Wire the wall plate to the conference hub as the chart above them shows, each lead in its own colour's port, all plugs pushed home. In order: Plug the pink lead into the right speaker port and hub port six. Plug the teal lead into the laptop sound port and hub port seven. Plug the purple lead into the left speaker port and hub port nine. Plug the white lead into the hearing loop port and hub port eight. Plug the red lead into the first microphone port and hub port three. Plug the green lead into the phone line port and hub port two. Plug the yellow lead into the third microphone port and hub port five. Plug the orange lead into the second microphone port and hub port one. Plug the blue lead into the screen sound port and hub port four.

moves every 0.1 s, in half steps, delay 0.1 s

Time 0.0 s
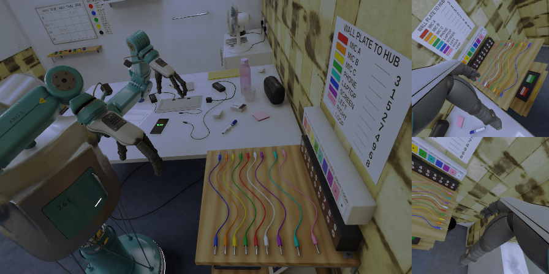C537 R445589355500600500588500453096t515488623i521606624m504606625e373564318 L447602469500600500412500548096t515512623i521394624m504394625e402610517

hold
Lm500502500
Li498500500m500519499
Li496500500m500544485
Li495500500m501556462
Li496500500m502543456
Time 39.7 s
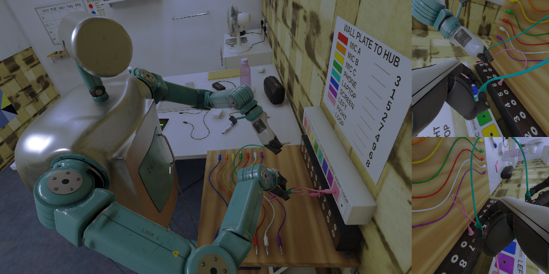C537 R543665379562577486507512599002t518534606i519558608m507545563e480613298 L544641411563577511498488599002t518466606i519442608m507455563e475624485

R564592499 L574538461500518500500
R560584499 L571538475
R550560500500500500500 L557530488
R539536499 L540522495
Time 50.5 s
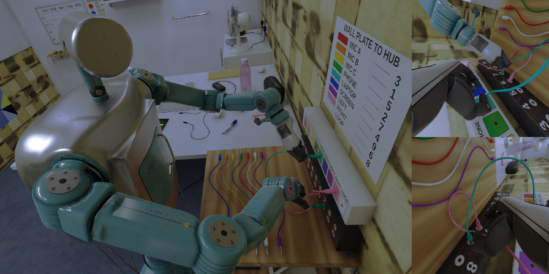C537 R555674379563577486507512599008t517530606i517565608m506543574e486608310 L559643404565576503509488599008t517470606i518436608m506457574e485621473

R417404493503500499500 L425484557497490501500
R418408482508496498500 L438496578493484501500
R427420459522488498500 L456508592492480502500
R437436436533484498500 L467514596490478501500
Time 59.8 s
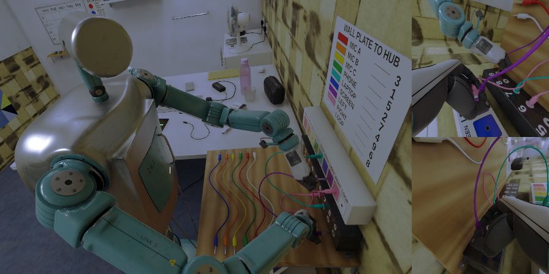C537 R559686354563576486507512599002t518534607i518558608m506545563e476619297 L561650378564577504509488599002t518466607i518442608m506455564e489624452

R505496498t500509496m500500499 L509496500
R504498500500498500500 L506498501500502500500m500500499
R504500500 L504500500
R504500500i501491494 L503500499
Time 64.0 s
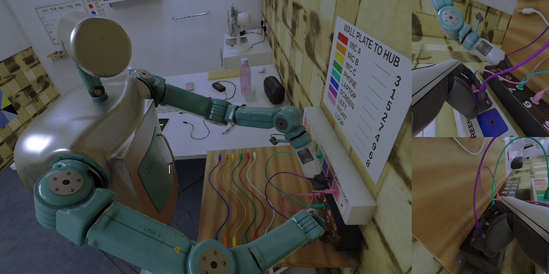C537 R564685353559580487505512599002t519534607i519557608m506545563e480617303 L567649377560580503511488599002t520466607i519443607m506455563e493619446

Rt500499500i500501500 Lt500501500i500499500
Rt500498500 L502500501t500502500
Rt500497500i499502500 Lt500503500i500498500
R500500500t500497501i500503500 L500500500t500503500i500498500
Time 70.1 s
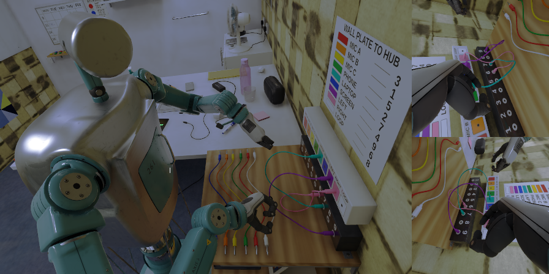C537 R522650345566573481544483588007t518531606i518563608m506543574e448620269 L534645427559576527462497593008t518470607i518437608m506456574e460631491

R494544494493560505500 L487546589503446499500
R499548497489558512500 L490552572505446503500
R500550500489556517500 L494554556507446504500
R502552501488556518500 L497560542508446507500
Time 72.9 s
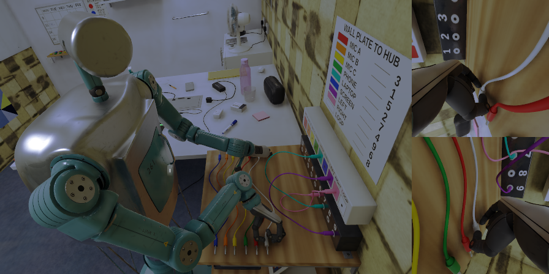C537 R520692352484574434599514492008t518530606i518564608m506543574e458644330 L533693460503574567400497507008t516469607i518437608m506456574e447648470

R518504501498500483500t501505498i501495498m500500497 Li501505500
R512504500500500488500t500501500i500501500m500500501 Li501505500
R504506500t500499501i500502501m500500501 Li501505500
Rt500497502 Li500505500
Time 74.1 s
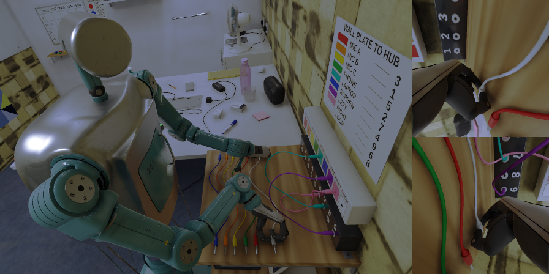C537 R524693353493575434600502492002t517534607i518560608m506543574e458644330 L533693461503574567400498507002t518467606i520443608m506456571e447648470

Rt501507496i501493496 Lm500500497
Rm500500497
Rt500507497i501492497m500500497 Lm500500497
Ri501493497m500500497
Ri501492497m500500497
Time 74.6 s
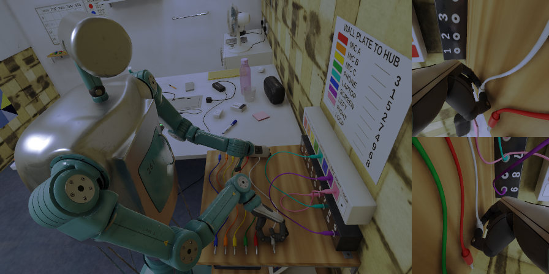C537 R524693353493575434600502492001t518535605i518559607m506543571e458644330 L533693461503574567400498507002t519467606i520443608m506456568e447648470

Rm500500497 Lm500500497
R500500500t501508496m500500497 L498502499
R498488499m500500497 L497486498501502503500
R497474501500498500500 L491466495501506503500
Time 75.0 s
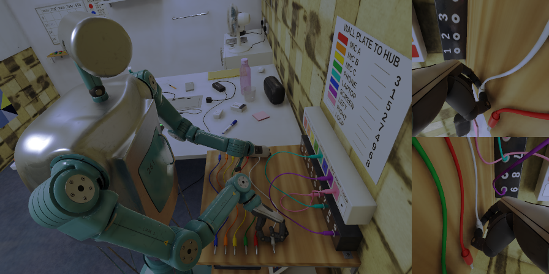C537 R524693353493575434600502492001t518535606i518559607m506544567e458644330 L533693461503574567400498507002t519467606i520443608m506456564e447648471

R486460508500490500500t500505498i501494497m500501497e502500476 L467450489499522502500t499497498i500507496m500499499
R471452516499478502500t500503499i501496498 L445446476499538502500t499499499i499505498
R460452523499468502500 L446442454501548503500i500505497m500499500e466476561
R457456524501460503500t500504498i501495497 L460440432500552504500t499498498i501506497
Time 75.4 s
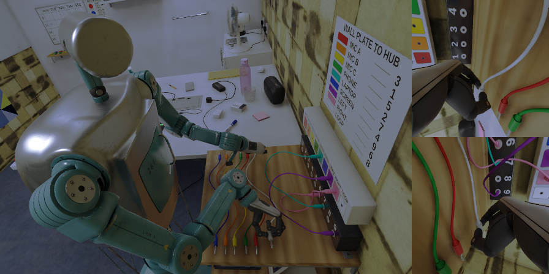C537 R521685354498575434600503500002t518535606i518558608m506544563e457644325 L527684458513575565403497522002t518467606i519443608m506455563e441647478

R472448514500456504500t500505498i501494497 L479438418500550504500t500496498i502507496
R492434502500456504500t500506497 L494434412500546504500t500496497
R507422495501456503500t500507497i501493496 L504432411500544504500t500495497i501508495
R517416489501458503500t501508496i502492495m500501500 L508434411501542503500t500494496i501509494
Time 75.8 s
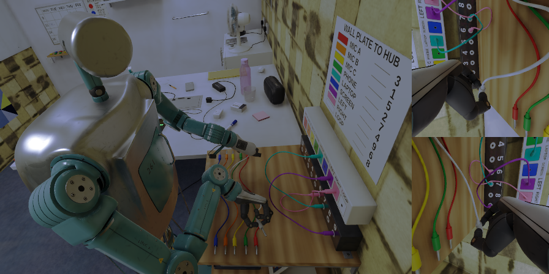C537 R515674358517575436595505531002t518535606i518558608m506544563e456644315 L522670441533575557417495555003t518467606i519443608m506455563e443643483

R525416484498460503500e532464447 L510438407501540503500t500497498i501507496
R529418482498462503500i502491495e534460448 L511442406501542503500t499499499i501505498
R530422480500460504500e528458445 L512448404501544503500i501505497
R530428480500458504500e522456444 L513456402503548504500
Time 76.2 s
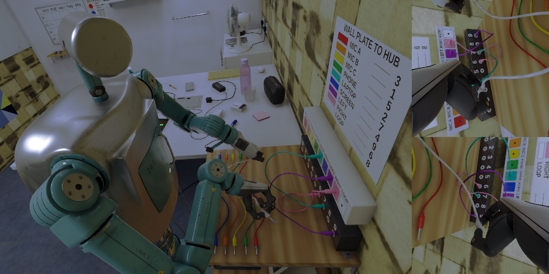C537 R521656355534575444581507558002t518535606i519558608m506545563e462637303 L524657421548576545438492578003t518467607i519443608m506455563e455643477

R532438479499456502500 L513466398503552504500t500497498i501506496
R532452479499456502500 L514478396501554503500i501507496
R530466480499454502500 L519496396501554503500t500495497
R530478480498454503500 L526512400501552503500i502508495
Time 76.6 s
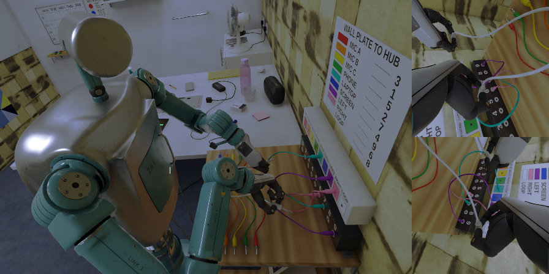C537 R528642351549576456558509581002t518535606i519558608m506545563e465628291 L528649398559576526471490595003t518467607i519443608m506455563e468639467

R531490481498456503500 L535534408501544503500t500494496i502509494
R535500483499456502500 L545556420502534501500
R544510490499456502500 L553574438500522500500
R557518500499460502500 L557584454500514500500
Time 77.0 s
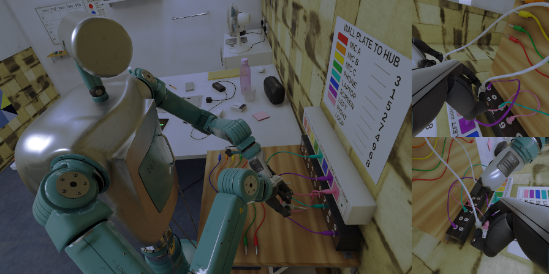C537 R535640348559576473528512595002t518535606i519558608m506545563e464620281 L535656378564577508503487599003t518467606i519443608m506455563e477636458

R566526516499472502500 L562590466
R569532529500486500500 L563592473
R562534528 L563588478
R555530521 L560578483
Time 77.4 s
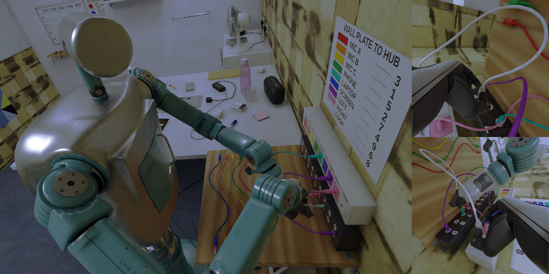C537 R547644350563577486508512599002t518535606i519558608m506545563e470618285 L546671369564577504510487599003t518467606i519443608m506455563e480635448

R543522510 L550556489
R530514503 L537536495
R513506501t500507498i501492496 L521518500
Rt500504499i500495497 L506506501t499495497i501508495
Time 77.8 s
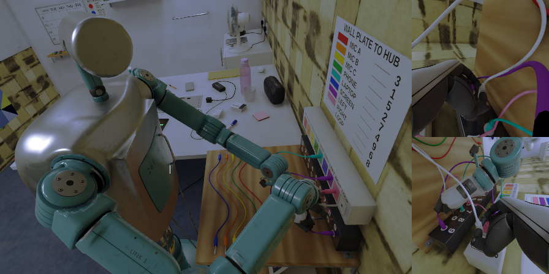C537 R558650354563577486507512599002t518535606i519558608m506545563e474618292 L558686366564577504510487599003t518467607i519443608m506455563e483631437

Rt500503499 Lt500496498i501507498
Li501506498
Lt500497498
Ri501496498
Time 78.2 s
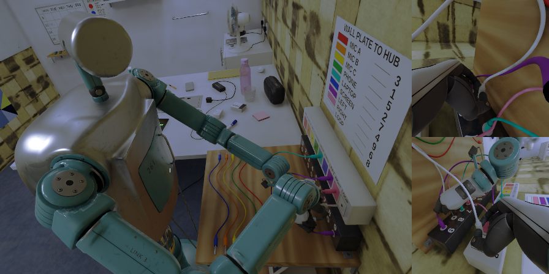C537 R559650354563576486507512599002t518534606i518558608m506545563e474618292 L559686366564577504510487599003t518467607i518443609m506455563e484630436

hold
hold
R503500499t500505498i501494497m500499501 L502500501499500502500t500495497i502507496m500500501
R507502499499498502500t500508496i501492495 L507498499498504503500t500492495i502510494
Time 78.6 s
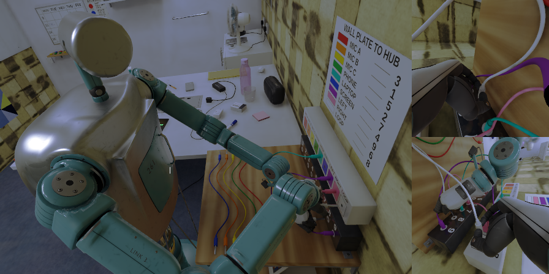C537 R559650354563576486507512599002t518534606i519558608m506545563e474618292 L559686366564577504509487599003t518467607i518443609m506455563e483630436

R509502500500498504500 L510496499498506503500
R506502501500498504500m500500499 L510498499t500491495m500500499
R504500500 L506498501499502502500
L504498500
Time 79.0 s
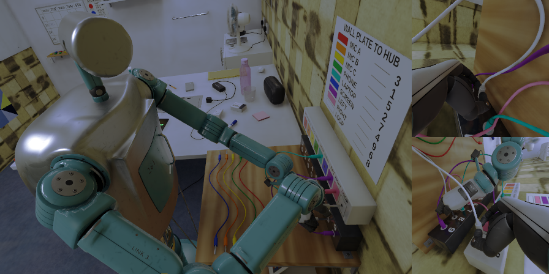C537 R560650354561578487506513599002t518534606i518558608m506545563e476617293 L561686366562578501512489599003t518467607i518443609m506455563e485629435

R504500500
R504500500 L503502499
R504500500 L504502500
R505498498 L504500500
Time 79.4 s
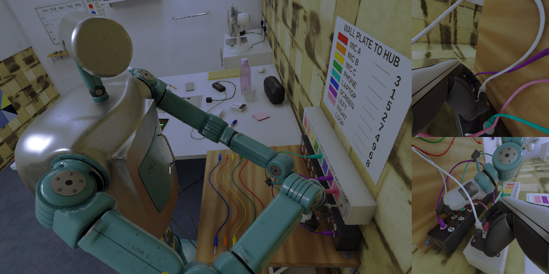C537 R561650354561578487506513599002t518534606i518558608m506545563e476617294 L562686366562578501513489599003t518467607i518443609m506455563e485628435

R507500499 L505500498
R507500499 L507500499
R507500499 L509500500
R507500499 L507500499
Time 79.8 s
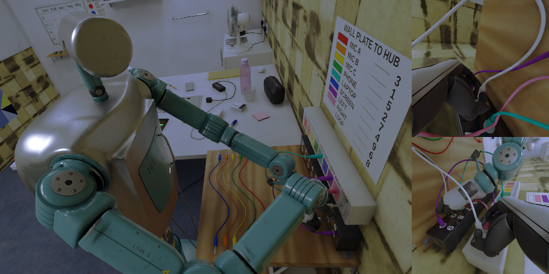C537 R562650353562578487506513599002t518534606i518558608m506545563e477616295 L563686365562578501513489599003t518467607i518443609m506455563e486627433

L504500500
L504500500
R502500501
Lt501489494i503512493
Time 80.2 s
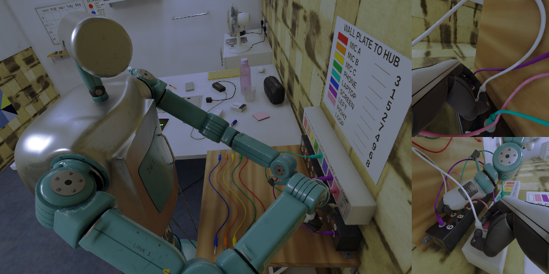C537 R563650353561578487506513599002t518534606i518558608m506545563e477616295 L564686365562578501513489599003t518467607i518443609m506455563e487626432

Lt501487493i503514492
Rt501510496i502491495 Lt502484491i504517490
Rt501511495i502490494 L502500501501500503500t502479487i505521485
R502500501501500503500i502489494 L503498499t503476484i506523482
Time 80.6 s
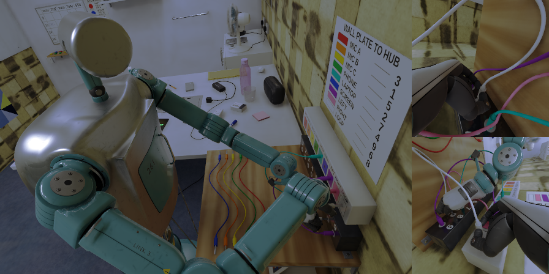C537 R563650353561578487506513599002t518534606i518558608m506545563e477616295 L564686365562578501513489599002t518467607i518444609m506455563e487626432

R503500499 L503498499501500503500e508490498
R503498499501500503500 Le511488501
L503500502501498503500
R504500500499500502500
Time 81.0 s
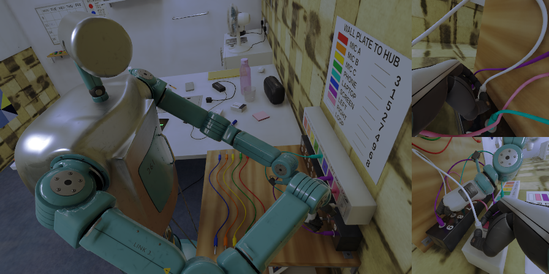C537 R563650353560579487505512599002t518534607i518558608m506545563e478615296 L564686365561579501513488598002t519467607i518444609m506455563e488624432

R504500500 L504500500501500503500
R504500500499502502500t501514493i503487492 L506500501e510488499
R505498498501502503500t501516491i503485490 L506498501499500502500e511486501
R507498499500500504500t502518490i504483489 L507498504501498503500e508488498
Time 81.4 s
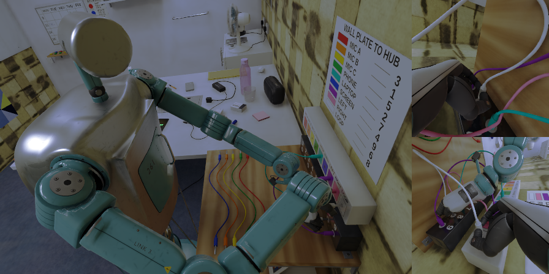C537 R563650353559580486506513599002t518534607i518558608m506545563e478615296 L564685365560580501513488598002t519467608i518444609m506455563e489622431

R507498499t502520488i504481487 L505498503501498503500e506488494
R507500499t502522486i504480485 L506500501e505490496
R508500498t502523485i505479484 L508500502e505492496
R510500499 L510500503e505492496
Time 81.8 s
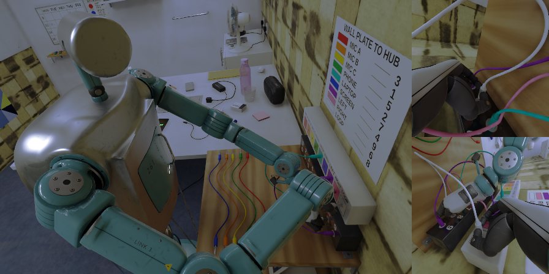C537 R564649353558581486505513599001t519534607i519558608m506545563e479614297 L565685365558581502513488598002t519467608i518444609m506455563e490620430

R513500498 L511500501e506490494
R513500498 L511500501e505490491
R514500499 L512500502500500500500e503490490
R513498498 L512500502e502488488
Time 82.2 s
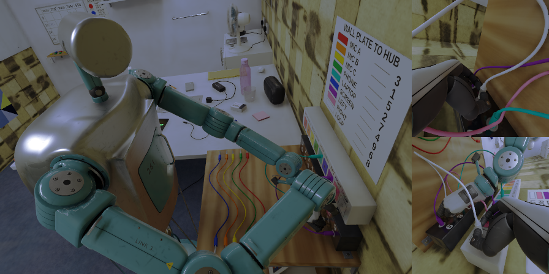C537 R565650353558581486505513599002t519534607i518558607m506545563e480614298 L566685365558581502513489598002t520467608i518444609m506455563e491619429

L511500504
Lt500476482i505522484
hold
hold
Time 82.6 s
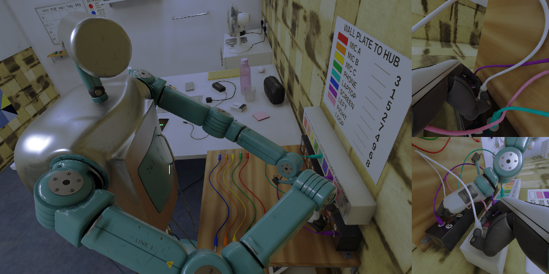C537 R565650353558581486505513599002t519534607i518557607m506545563e480614298 L566685364558581501514489598002t521467608i519445608m506455563e491618428

R505500498t500514492i502488493 L505500503t499485491i502513492
R501500498t500501499i500499499 L501502503t500499499i500502499
Rt500499500i500501500 L499502502t500501500i499500500
Rt499498500i497502500 Lt500502500i499499500
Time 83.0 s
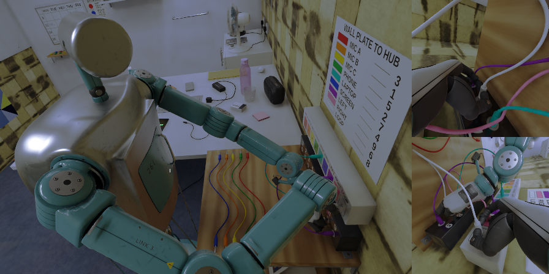C537 R566650353558580486506513599002t520534607i520558608m506545563e480614298 L566685365559581502513489598002t521467607i519444608m506455563e491618429

Rt500497501i499502500 Lt500503500i499498500
R497502501t500497501i499502500 Lt500504500i500497499
R488504500500500496500t500498500 L494502503500498496500t500504500i499496499
R479506500499500493500t498504499i500497500m500499512 L482506504499496490500t496495499i500503500m500502512e503510545
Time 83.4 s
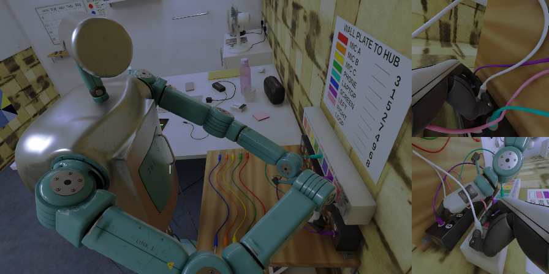C537 R565650353558580486505513599006t519531608i518560608m506545563e480614298 L566685365559581502513488599007t521471608i518441608m506455563e492618429

R477506501498502492500t498506499i500495500 L476508507499496490500e501512548
R478506502500502491500 L478504506498496492500t497494499e497512537
R486506501t500502498i500498498 L487502502t499500499i500501499m500499503e497508521
Rt502507495i502493495m500500498 Lt501495497i502506496m500499499
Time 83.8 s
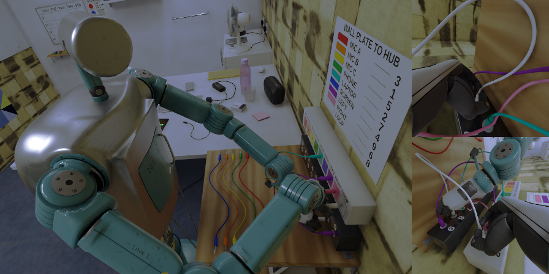C537 R561651354563577486507513599000t517535607i518557608m506543574e476617294 L562686366564577503509489599001t517466607i518443609m506457574e491620438

Rt501509495i502492495m500500497 Lt502488493i503513492m500500497
Rt501506497i501494497m500500497 L499500502t502483491i503516490m500500497
Ri500495498m500500497 Lt501488494i502512493m500500497
Rt500505498i500495498m500500497 Lt501493497i502508496m500500497
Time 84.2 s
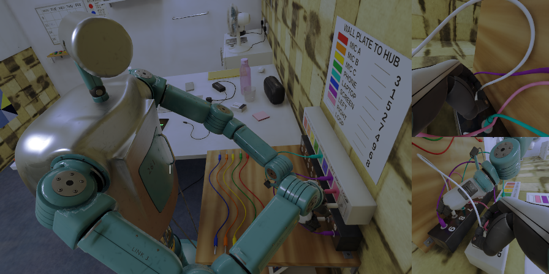C537 R560651353563577486507512599000t518538605i519555606m507543571e475618293 L562687366564577503509489599000t518462605i519447607m506457571e491621439

R503498499i501494498m500500497 L501500498t501493497m500500497
R505498498t501506498m500500497 L503500499t500494498i500507497m500500497
R510498499t501507497i501493497m500500497 L505500498t500493496i497507496m500500497
R514500499t501509496i502491496m500500497 L510500499t500493497i497507497m500500497
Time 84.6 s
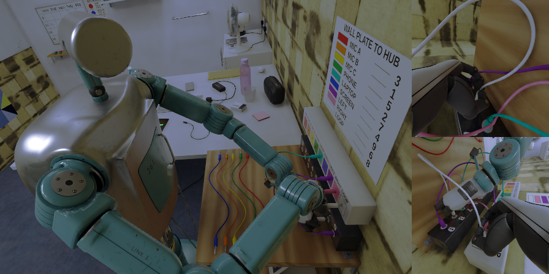C537 R561651353563577486507512599000t518538605i519554607m507544568e475617294 L562686366564577503509489599000t518463605i522447607m506457568e491621438

R516500500t501511495i502490495m500500497 L513500498t501491496i501509495m500500497
R518500501t501512494i502489493m500500497 L515498497t501489495i502510494
R518500496t501514493i501487492m500501498 L517498503t502488494i503512493m500499498
R517498494t501515492i502486491 L518498505t502486493i503513492
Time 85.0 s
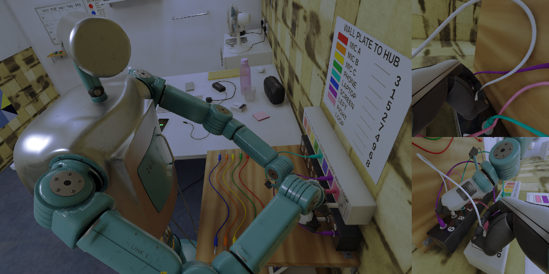C537 R561651354562577486507513599000t519539604i520553606m507544564e476617295 L562687365564577503509489599000t518463605i519447607m506457564e491620436

R519496495i503486492m500501499 L515498502t502484492i503514491
R519498499 L515498497t502484491i503515490m500499499
R520498497 L513498501
R520498493 L514498503
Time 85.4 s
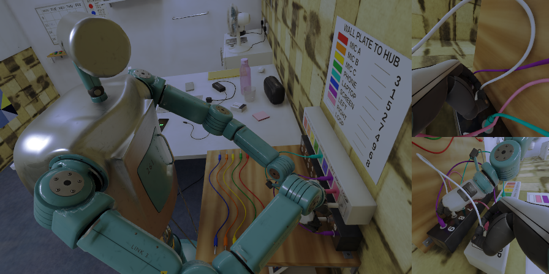C537 R561651354562577486507513599000t519539604i519553605m507545563e476617295 L563687365564577503509488599000t518462604i519448606m506455563e491620435

R523498497 L515500502
R524498497 L515500497
R525498496 L517500498
R527498492 L519500503
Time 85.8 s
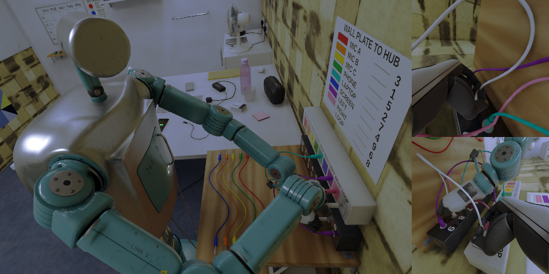C537 R562651354562577486506512599000t519539603i519553605m507545563e476617295 L564687365564577503509488599000t518462604i520448606m506455563e491620434

R531498494 L520498502
R529498498 L519498499
R521498500 L519496499
R522496498 L521496500
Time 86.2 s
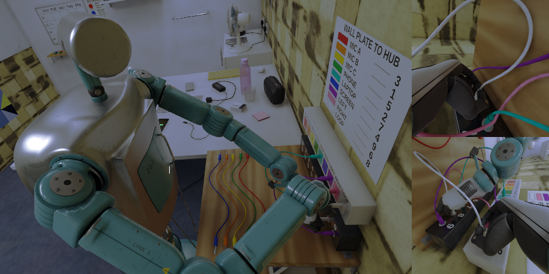C537 R564652353563577486507513599000t519539604i519553605m507545563e477617296 L565687365564577503509488599000t518462604i520448606m506455563e491619433

L521496500
R519496499
R513496498 L513494501
R505494498 L506494501
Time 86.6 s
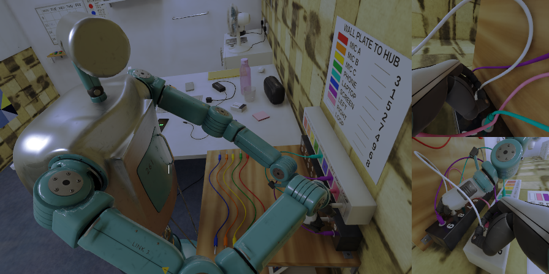C537 R564652353563577486507513599000t519539604i519553605m507545563e477616297 L565687365564577503509489599000t519463603i520449605m506455563e491619431

R504494500 L503494502
L506494501
hold
hold
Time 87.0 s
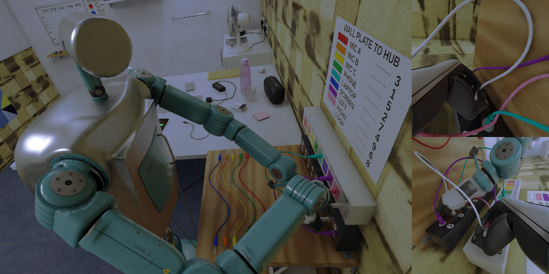C537 R564651353563577486507513599000t519539604i519553606m507545563e477617296 L565687365564577503509488599000t518462604i520448606m506455563e492620434

R504496500t501513493i503488493m500500501 L506496501t501486493i502512492m500500501
R503496499t500505498i501497498m500499505 L502496501t500494497i500503497m500501505
R503496499t499496501i499506501m500499510 Lt500503502i499493501m500499507
R502496501t499492503i499510501m500500507 L502494501t499507503i498490501m500501509
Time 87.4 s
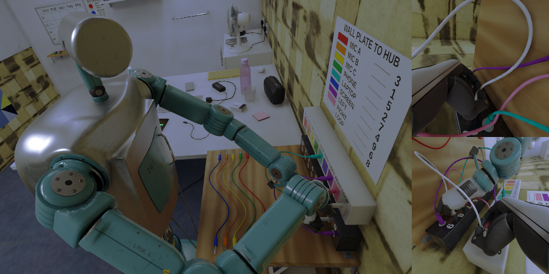C537 R564651353563576486507512599000t519538604i519554606m507544565e477617295 L565687365564577503509489599000t518463604i519447606m506456565e491620434

R496490503t499491503i498510501m499500506 L493484501t500508504i499489502m500501507
R487484502 L478472502t500506501i499493501
R475478500t499498500i499502501m500500502 L459454507t500502500i500498501
R463474496i500499500m500500502 L446438516t500500499i500501500m500500501
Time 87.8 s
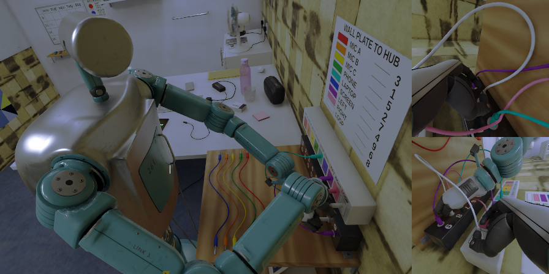C537 R562649354563576486507512599009t518530607i518564607m506544573e477616295 L562682366564577503509489599009t518470607i518436608m506457573e492619439

R453472490t500501499 L436424521
R443472482i500499500 L428416526t500499500
R439474478500500500500 L424414529503500499500e500480571
R440478476 L426416530
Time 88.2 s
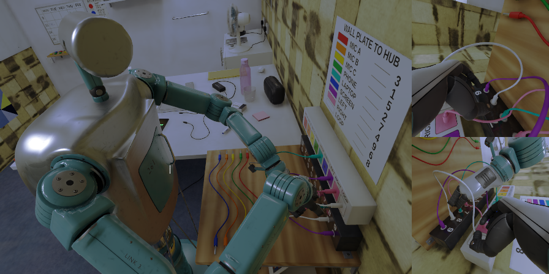C537 R551643351563576486507512599008t517530606i518563608m506543574e472616287 L548666371564576503509489599008t518469607i518437608m507457574e492619456

R449484476500500500500 L434424528
R459488479 L443436524
R471492486 L458452518
R480494491 L473466512
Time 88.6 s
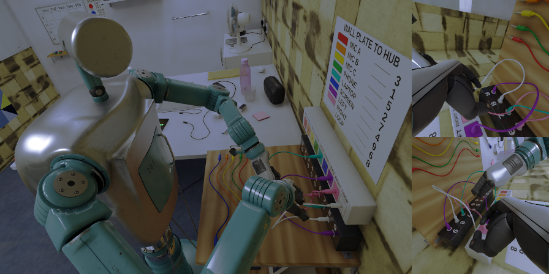C537 R541639346564576486507512599008t518530606i518564608m506543574e466616279 L534651376565576504509488599007t518469607i518437608m507457574e492614467

R490498494 L487484507
hold
hold
hold
B500503500
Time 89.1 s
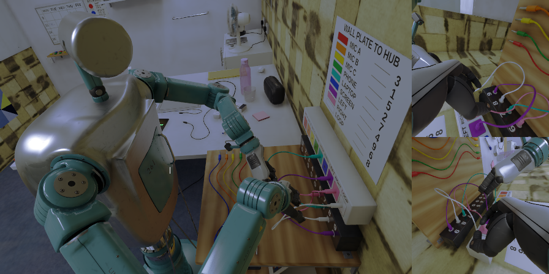C537 R539639345563576486507512599008t518530606i518564608m506543574e464616277 L532647377565576504509488599007t518469607i518437608m507457574e492613469

L498500499 B499512500
B499525501
B498539501
B498549501
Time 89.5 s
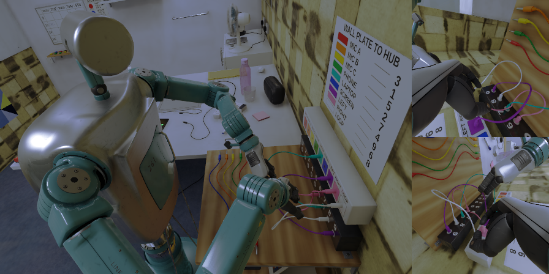C537 R539639348563576486507512599008t518530606i518564608m506543574e464616282 L532648380565576504509487599007t518469607i518437608m507457574e492613474

B497556501
B497560502
B497562502
B497560501
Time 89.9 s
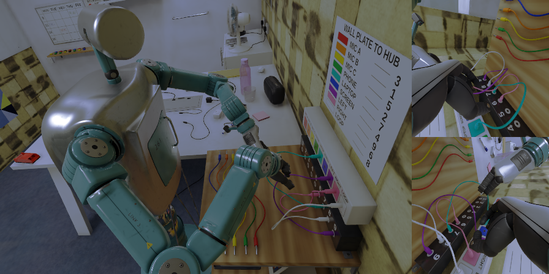C537 R540639371563576486507512599008t518530606i518564608m506543574e465616306 L532648403565576504508487599007t518469607i518437608m507457574e492613498

B497555501
B498547501
R499500497 B498537501
B499525501
